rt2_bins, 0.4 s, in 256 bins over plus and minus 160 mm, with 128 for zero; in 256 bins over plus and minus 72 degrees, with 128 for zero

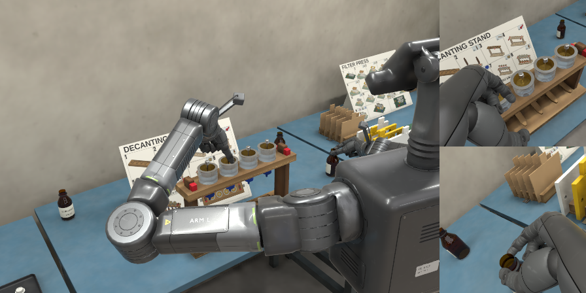R 730 -304 108, 62 61 -50, 70 -71 0, 8, tips 15 29 124, 15 61 125, 6 43 72, -10 40 64, -21 39 58. L 440 232 348, 0 -42 -91, -100 0 0, 26, tips 15 -18 124, 15 -75 126, 6 -43 74, -10 -41 66, -22 -39 59. Base. Camera -562 572 910, 85 -27 -45, -33 -94 -4

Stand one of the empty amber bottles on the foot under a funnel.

0 125 132 147 128 128 127 255 128 130 127 128 126 127 128 128 126 128 128 126 128 129 126 128 128 128 128 128 128 186 128 128 128 128 128 128 128 128 128 128 128 128 128 128 128 128 128 128
